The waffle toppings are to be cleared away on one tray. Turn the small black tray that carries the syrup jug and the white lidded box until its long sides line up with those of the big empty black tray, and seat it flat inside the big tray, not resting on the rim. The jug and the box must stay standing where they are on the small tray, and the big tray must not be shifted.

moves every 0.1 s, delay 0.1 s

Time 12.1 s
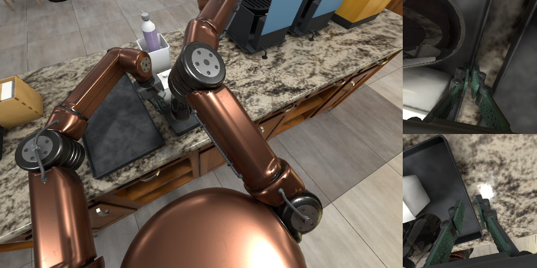C561 R503621411500600499587500549026e495561322 L451652369508600505415509448006e404595290

hold
hold
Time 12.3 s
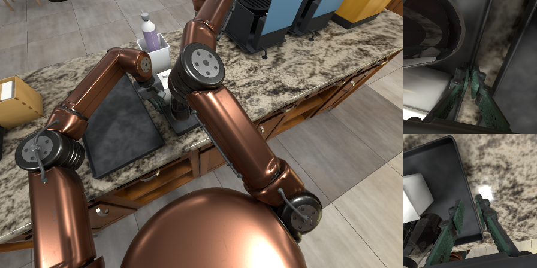C561 R500622411500600499586500552026e495562322 L451652369508600505415509448006e404595290

hold
hold
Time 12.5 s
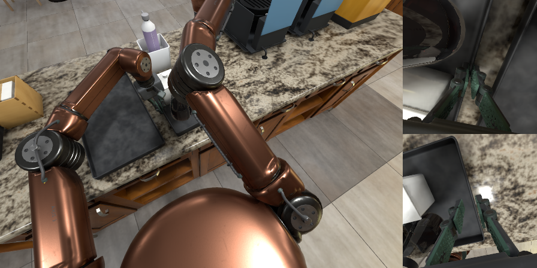C561 R500622411500600499586501552026e495562322 L451652369508600505415509448006e404595290

hold
hold
R501497498
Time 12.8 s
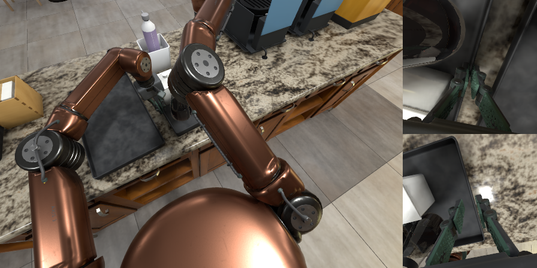C561 R500622411500600499586501552026e495562322 L451652369508600505415509448006e404595290

hold
hold
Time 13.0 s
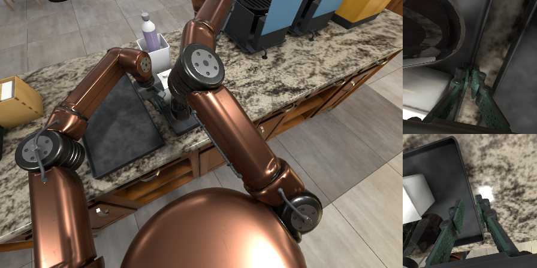C561 R500622411500600499586501551026e495562322 L451652369508600505415509448006e404595290

R501499499
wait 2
R500503499
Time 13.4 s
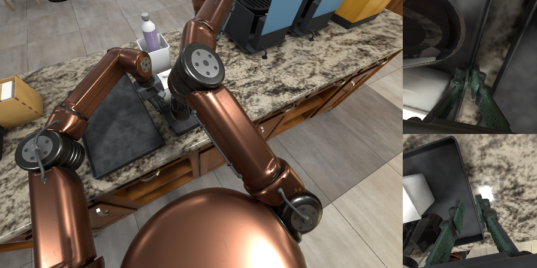C561 R501622411500600499586501551026e495562322 L451652369508600505415509448006e404595290

R500510499
R500522499
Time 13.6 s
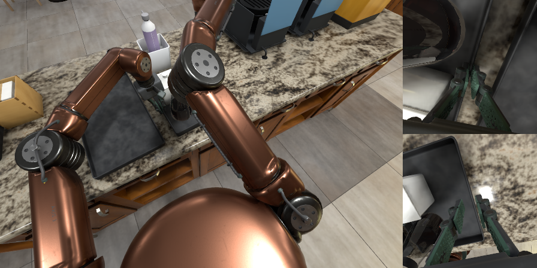C561 R500623411500600499586501551026e495562322 L451652369508600505415509448006e404595290

R501534499501499500500
R501543499
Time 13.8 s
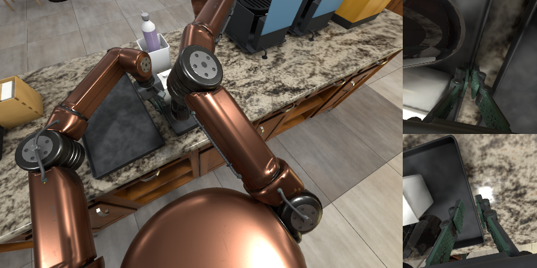C561 R500628411500600499586501552026e493564322 L451652369508600505415509448006e404595290

R501547499
R500542499
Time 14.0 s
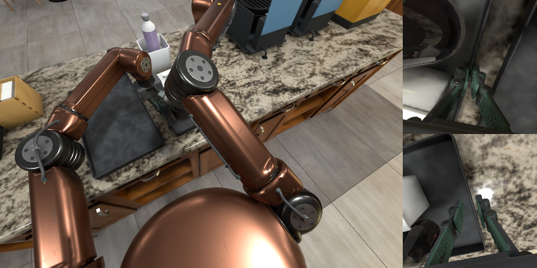C561 R501636411500600500585500552026e491567322 L451652369508600505415509448006e404595290

R501535499
R500526499e491517500
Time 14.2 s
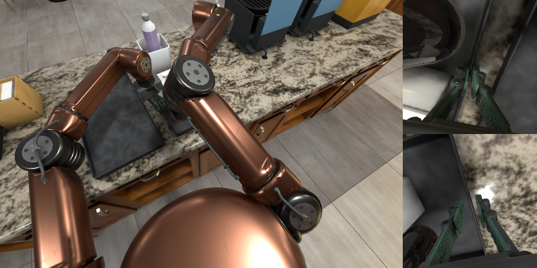C561 R501642411500600500585500552026e490570322 L451652369508600505415509448006e404595290

R500518499e491517499
R500510499
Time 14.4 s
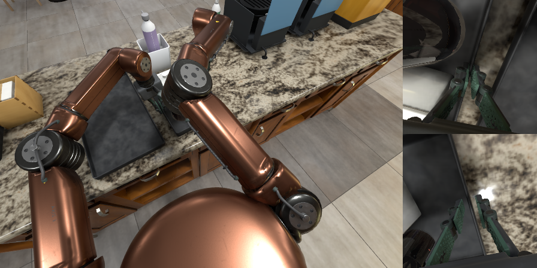C561 R501646411500600500585500552026e488573322 L451652369508600505415509448006e404595290

hold
hold
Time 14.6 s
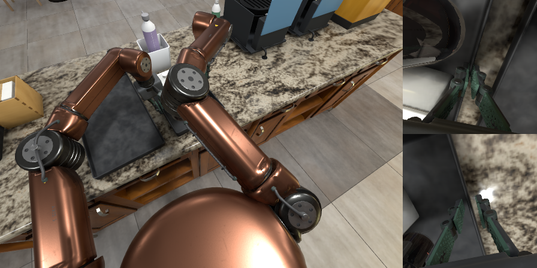C561 R500648411500600500585500552026e487574322 L451652369508600505415509448006e404595290

R501499499500500499474
hold
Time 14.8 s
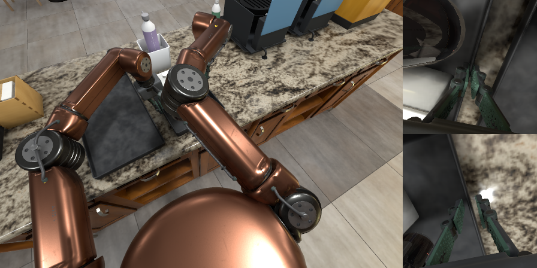C561 R501648411500600500585500552026e487574323 L451652369508600505415509448006e404595290

hold
hold
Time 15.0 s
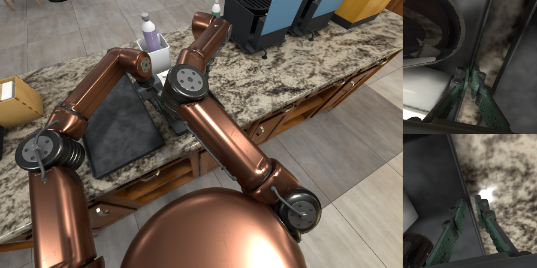C561 R501648411500600500585500552015e487575323 L451652369508600505415509448006e404595290

hold
hold
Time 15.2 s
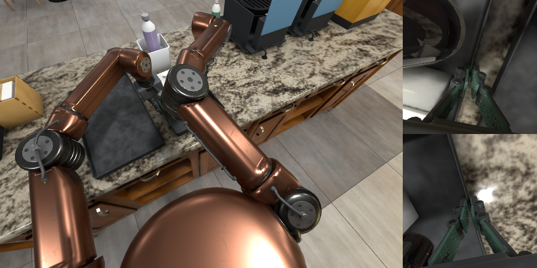C561 R500648411500600500585500552005e487575323 L451652369508600505415510448006e404595290

hold
hold
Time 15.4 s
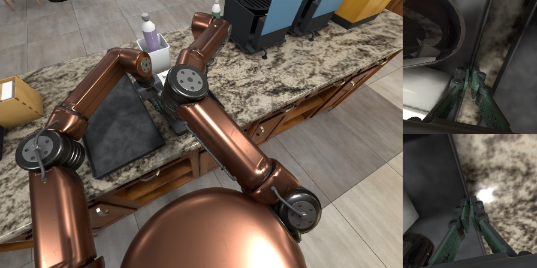C561 R500648411500600500585500552005e487575323 L451652369508600505415510448006e404595290

hold
hold
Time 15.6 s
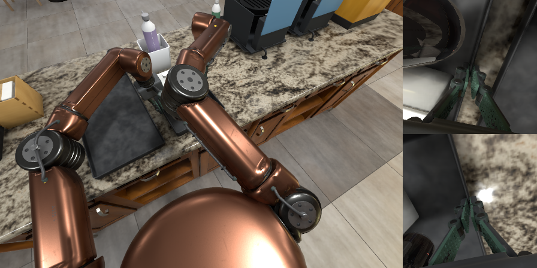C561 R500648411500600500585500552005e487575323 L451652369508600505415510448006e404595290

R501493499 L500491499
R499486499 L498484499
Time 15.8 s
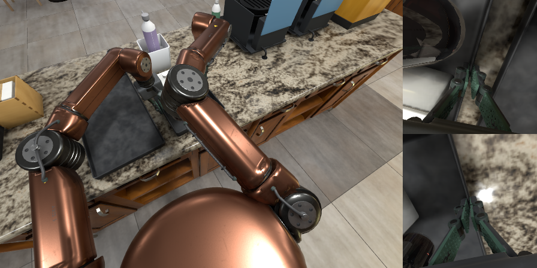C561 R500648411500600500585500552004e487575322 L451652369508600505415510448006e404595290

R494475497 L493474497
R487467493 L486464493
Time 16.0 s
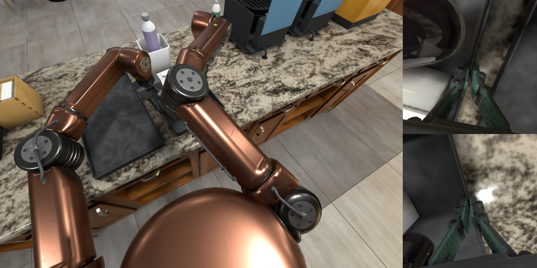C561 R500645411501600500585500552004e487573321 L450650369508600505415510448006e404594289

R474465487 L473461487
R460468482 L460464482501500497500
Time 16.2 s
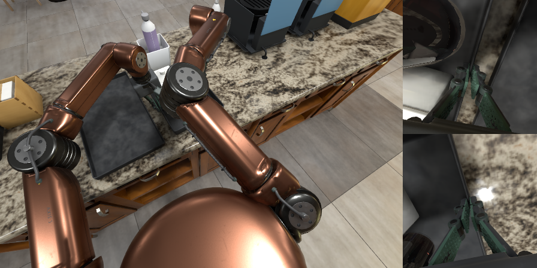C561 R496640409500600500585500552004e486571320 L447644368508600505415510448006e402591288

R447477477 L446475477
R439487474 L438484474
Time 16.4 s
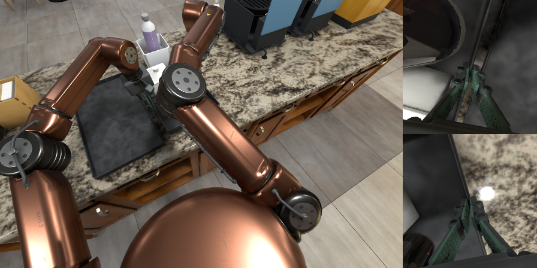C561 R488635406500600500585500552005e484570317 L439640365508600505415510448006e396589284

R436494472 L435491473
R435497472e482503475 L434494472
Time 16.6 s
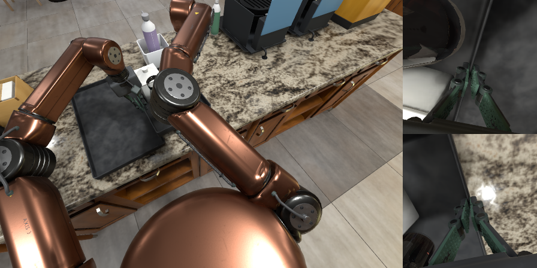C561 R478634402501600500586499552005e481572312 L428639361508599506415510448006e388589279

R435498472e484504477 L434494472
R435498472 L434494471
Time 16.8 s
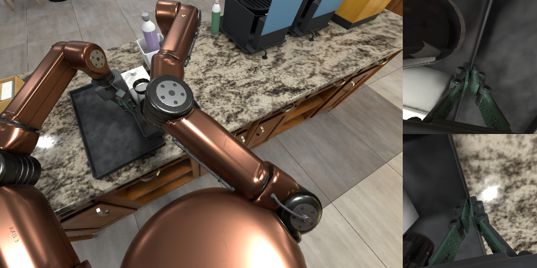C561 R467634398501600500586499552005e478572308 L417639356508599506415510448006e381590272

R434498471 L434494471
R435498472 L434494472
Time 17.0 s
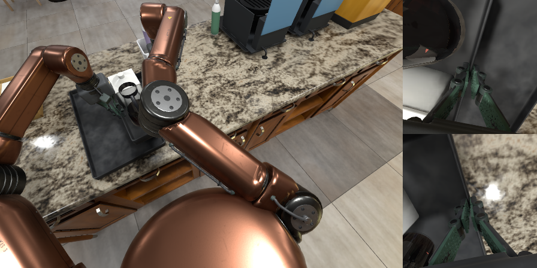C561 R456634393501600499586499552005e476573306 L406639351508599506415510448006e375590266

R435498472 L434494472
R436499472 L436494472e477499469
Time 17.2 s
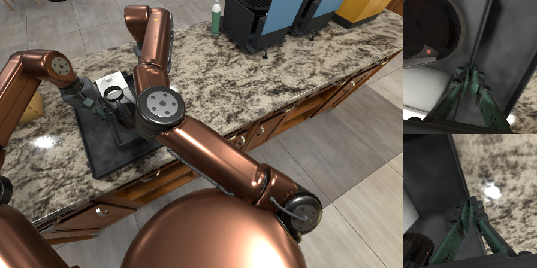C561 R445634388501600499586499552005e474575304 L395638347508599506415510449006e371590260

R442499475 L442495475e481498473
R450498478 L450494478
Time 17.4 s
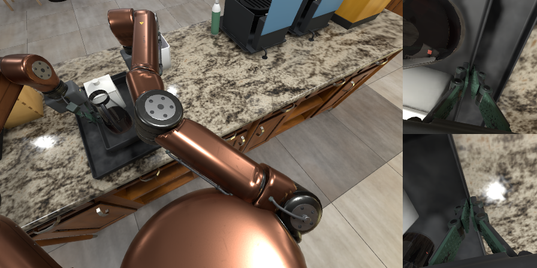C561 R434635385502600499586499551005e473578305 L384640343508600505415510449006e367591255

R464499483 L464495483
R475499489 L475495489
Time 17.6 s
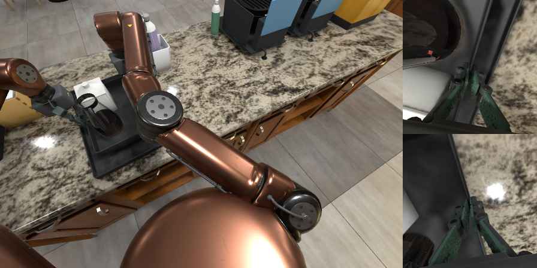C561 R427635382502600499586499551004e473579306 L377640340508599506415510449006e365591252

R487498494 L487494494
hold
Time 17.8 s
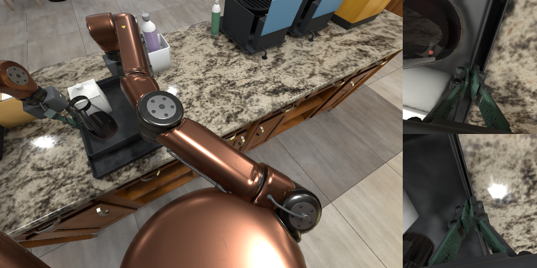C561 R424635380501600499586499551004e474580307 L374640339508600506415510449006e364591250

hold
hold
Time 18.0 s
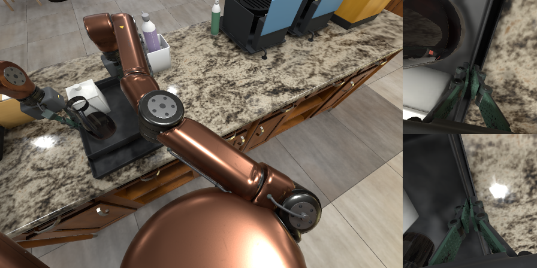C561 R423635380501600499586499551004e474580307 L373640339508600506415510449006e364591250

R501501500501499501500 L502497499
R501504500 L502501499
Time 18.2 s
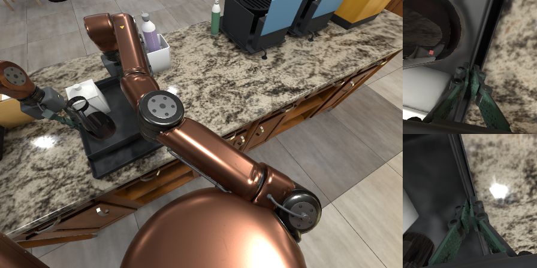C561 R423635380501600499586499551004e474580307 L373640339508600506415510449006e364591250

R502510499 L502506499
R501514499 L502511499
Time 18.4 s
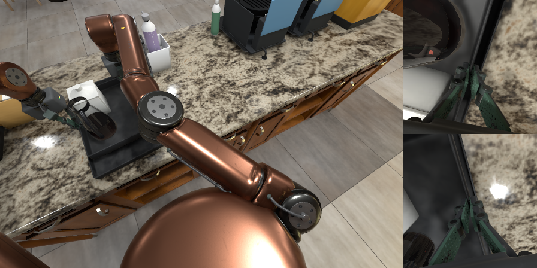C561 R423637380501600499586500552004e473581307 L373641339508600506415510449006e363592250

R501516499 L501513499
R501515499 L501512499
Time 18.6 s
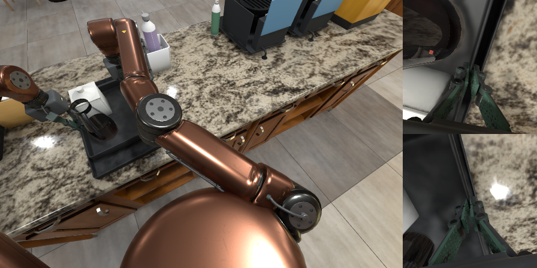C561 R424640380501600499586500552004e472582305 L374645339508600506415510449006e363593250

R501513499 L501509499
R501510499 L502507499
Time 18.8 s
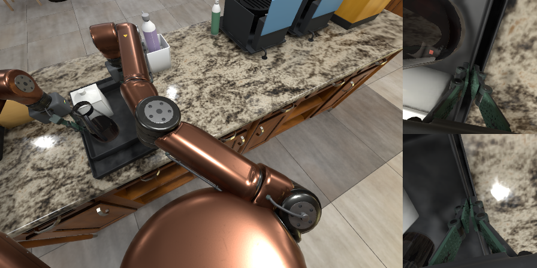C561 R424643380501600499586500551004e471583305 L374647339508600506415510449006e363595249

R501508500 L501505499
R501506499 L501504499
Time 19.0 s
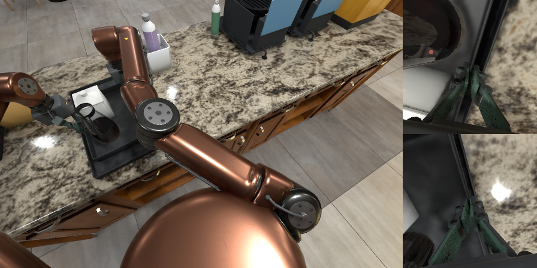C561 R424644380501600499586500552004e471584304 L374649339508600506415510449006e363596249

R501505499 L501503499
R501504499 L501502498
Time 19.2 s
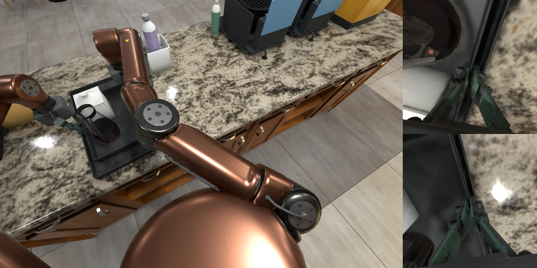C561 R424646380501600500586499551005e471585304 L373651339508600506415510449006e362596249

R501503500 L501500498501499497500
R501503500 L502500499
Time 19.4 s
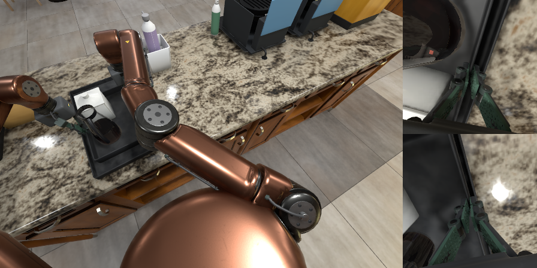C561 R424647380501600499586500551005e471585305 L373651339508600505415510449006e362597250

L501501499
hold
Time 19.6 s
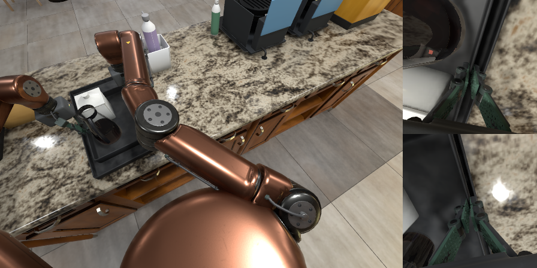C561 R423647380501600499586500551005e470585305 L373651339508600505415509449006e363597250

hold
R500499500502499501512 L501505499500500499510
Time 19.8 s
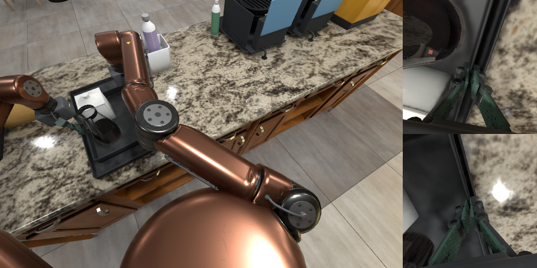C561 R423647380501600499586500551005e470585305 L373651339508600505415509449006e362597250

L501504499500500499508
R500498500
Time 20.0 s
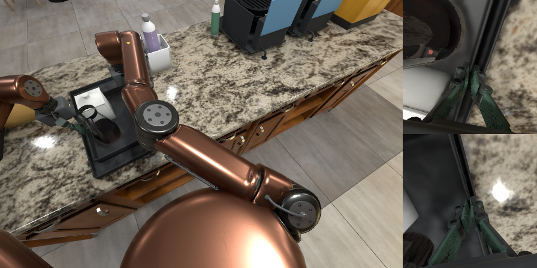C561 R423647380500600500586500552011e470585304 L374652339507600504414508449011e363597251

L500500499
R500497499 L500498499
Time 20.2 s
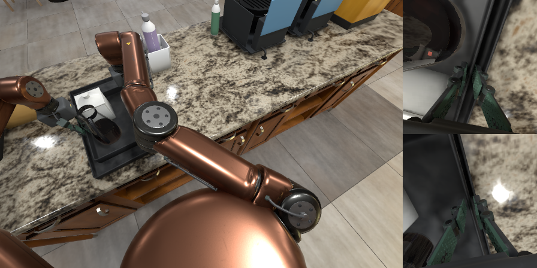C561 R423647380500600500585500552018e470585303 L374652339508600504415509449014e362597250

R500496500 L500497499
R500491500 L500492500
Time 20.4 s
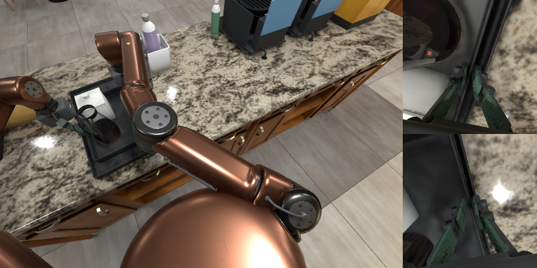C561 R423647380500600500585500552018e470585303 L374652339508600505415510449014e362597250

R501483500 L500486500
R501470499 L500474500
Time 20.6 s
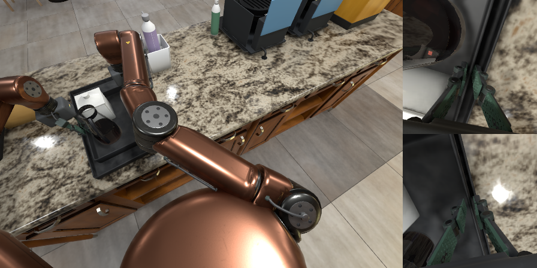C561 R423645380500600501585500552018e470584303 L373651339509600505415510449014e363597250

R501457499 L500464499
R504445500 L499450499
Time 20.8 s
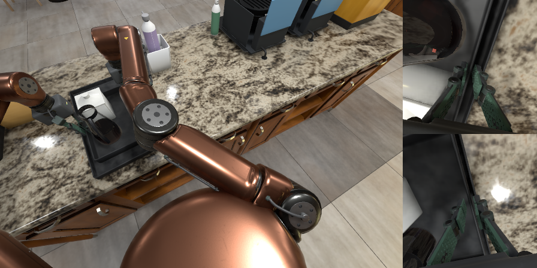C561 R423639380500600501585500552018e471582304 L373646339509600505415510448014e363594250

R509438500 L498441498
R520439501 L493434495
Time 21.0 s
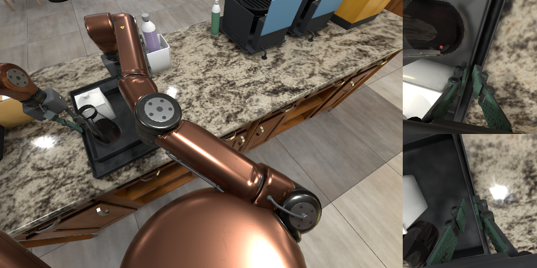C561 R424629380500600501585500552018e474577306 L373636339509599505415510449014e364590251

R530445501 L489433492
R540459501e505471486 L484435489
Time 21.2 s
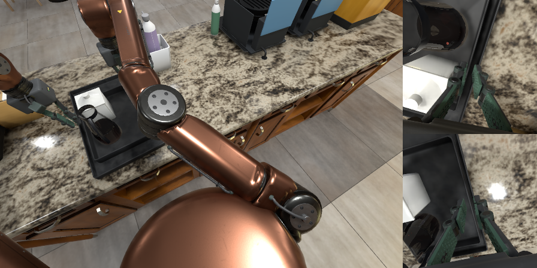C561 R428619381500600501585500552018e475573306 L371625338509599505415510449014e366585252

R545471501 L482442488
R540484500499500499500 L484455489
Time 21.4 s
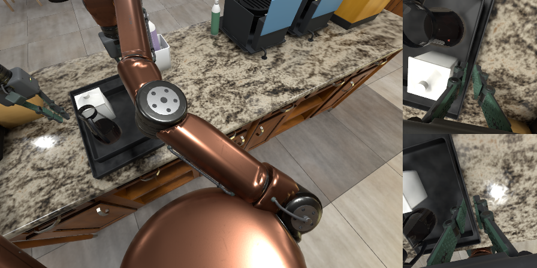C561 R436613381499600501585500552018e476567303 L368614336509599505415510449014e367580252

R531492500 L488469492
R517497500 L493484495
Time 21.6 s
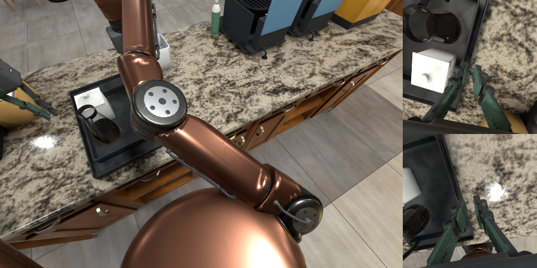C561 R441611381499600500585500552018e476565300 L366608334509599505415510449014e369577252

hold
R503500500
